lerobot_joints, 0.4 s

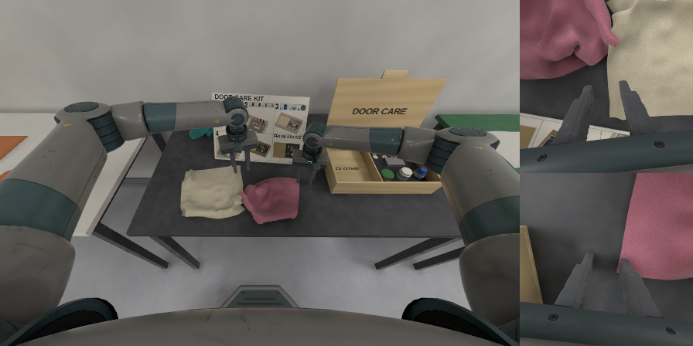R joints 75 35 -98 94 -105 76 -107, 607 -196 15, -1 -4 -100, 17 98 -4, 40. L joints 81 24 -94 95 -99 83 -92, 605 74 103, 0 0 -100, -26 96 0, 39. Torso joints 763. Base. Head 0 52. Camera 132 0 681, 61 0 -79, 0 -100 0
{"right_j1.pos": 74.6, "right_j2.pos": 34.6, "right_j3.pos": -98.3, "right_j4.pos": 94.0, "right_j5.pos": -105.2, "right_j6.pos": 76.1, "right_j7.pos": -107.4, "right_grip.pos": 31, "left_j1.pos": 80.7, "left_j2.pos": 23.8, "left_j3.pos": -94.1, "left_j4.pos": 95.3, "left_j5.pos": -99.2, "left_j6.pos": 83.1, "left_j7.pos": -92.3, "left_grip.pos": 31, "t1.pos": 763.4, "forward.pos": 0.0, "left.pos": 0.0, "turn_left.pos": 0.0, "pan.pos": 0.0, "tilt.pos": 51.9}

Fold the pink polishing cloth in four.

{"right_j1.pos": 74.8, "right_j2.pos": 35.7, "right_j3.pos": -98.0, "right_j4.pos": 90.2, "right_j5.pos": -104.2, "right_j6.pos": 75.4, "right_j7.pos": -112.2, "right_grip.pos": 31, "left_j1.pos": 80.7, "left_j2.pos": 23.8, "left_j3.pos": -94.1, "left_j4.pos": 95.2, "left_j5.pos": -99.2, "left_j6.pos": 83.1, "left_j7.pos": -92.4, "left_grip.pos": 31, "t1.pos": 763.3, "forward.pos": 0.0, "left.pos": 0.0, "turn_left.pos": 0.0, "pan.pos": 0.0, "tilt.pos": 51.9}
